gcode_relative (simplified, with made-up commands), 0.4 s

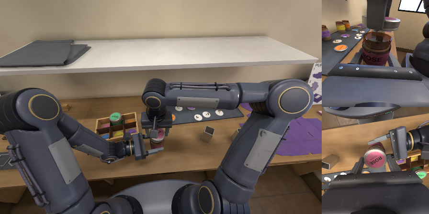R 314 -31 192, 0 -1 -100, 10 100 -1, 67. L 318 -36 104, 15 -98 -14, -99 -15 0, 66. Base. Head -8 46. Camera 52 -10 635, 68 -9 -73, -13 -99 0

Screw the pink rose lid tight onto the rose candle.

T1 G91 G1 X-2.5 Y1.9 Z-6.6 A0.0 B0.0 C0.0 S57.5
T2 G91 G1 X-0.1 Y0.3 Z0.1 A0.0 B0.0 C0.0 S56.2
